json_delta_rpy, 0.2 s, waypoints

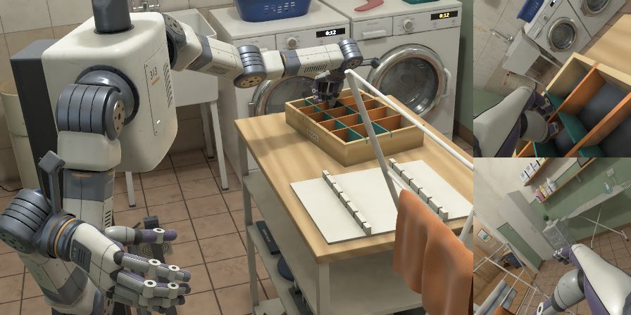R 291 -527 349, 89 36 -27, 38 -92 4, 96, tips 15 -12 123, 21 106 124, 4 106 125, -13 107 122, -28 104 102. L 436 734 55, -18 -8 -98, 40 -92 0, 1, tips 15 -38 124, 22 -55 126, 4 -53 125, -13 -50 122, -28 -51 110. Base. Camera 536 -1231 851, -19 88 -44, 98 17 -8

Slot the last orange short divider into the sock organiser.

{"right": {"position": {"x": 0.1, "y": 0.0, "z": 0.0}}, "left": {"position": {"x": 0.0, "y": 0.0, "z": -0.2}, "grip": 0.08, "thumb": {"thumb_x": 0.0, "thumb_y": 4.0, "thumb_z": 0.0}, "index": {"index_x": 0.0, "index_y": -4.0, "index_z": 0.0}, "middle": {"middle_x": 0.0, "middle_y": -5.0, "middle_z": 0.0}, "ring": {"ring_x": 0.0, "ring_y": -4.0, "ring_z": 0.0}, "little": {"little_x": 0.0, "little_y": -5.0, "little_z": 0.0}}, "base": {"forward": 0.0, "left": 0.1, "turn_left": 0.0}}
